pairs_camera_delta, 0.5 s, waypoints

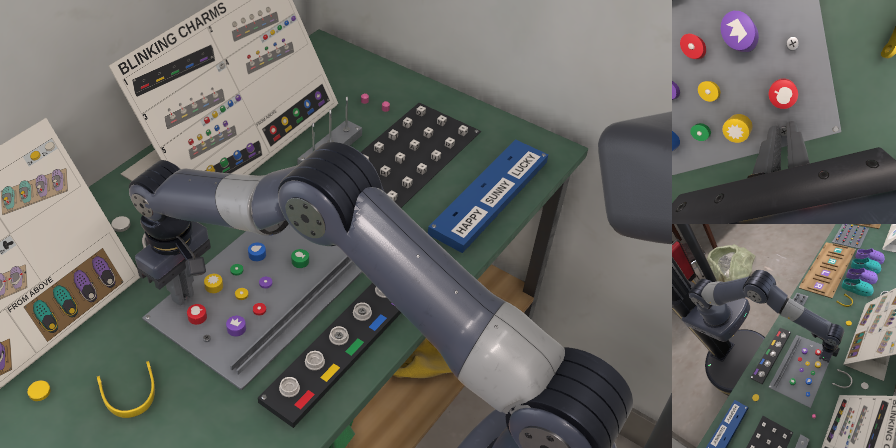R -248 111 1366, 1 71 70, -62 56 -55, 11. Base. Camera 1874, 0 -70 -71

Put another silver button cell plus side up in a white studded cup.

position x=+40 y=-7 z=-35 rotation rx=-0.1 ry=+0.5 rz=+0.0 grip=-3 | base forward=+0 left=+0 turn_left=+0.0
